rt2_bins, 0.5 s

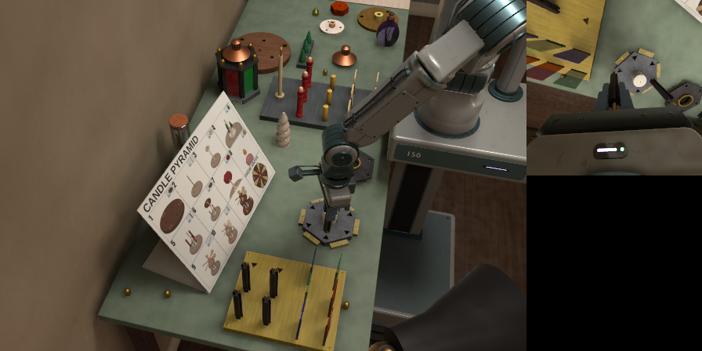R 397 -245 151, 0 -1 -100, -92 -39 0, 16. Base. Camera 1154 -212 1145, -63 -16 -76, -24 97 0

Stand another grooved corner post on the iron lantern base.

0 63 161 118 128 128 62 255 128 128 128
